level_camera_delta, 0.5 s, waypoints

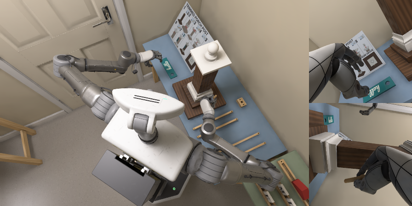R 264 1115 454, 65 42 63, -57 -27 77, 0, tips 17 38 134, 18 61 135, 7 49 68, -11 46 61. L -80 1137 725, 34 93 15, -85 37 -38, 54, tips 13 -16 134, 25 -86 135, 6 -86 135, -11 -86 131. Base. Camera 1997, -7 93 36, 100 8 0

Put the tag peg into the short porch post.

R362405514525526437499t501513496i502488496m500500500r500500500 L500500500t500500500i500500500m500501500r500500500 B500500500
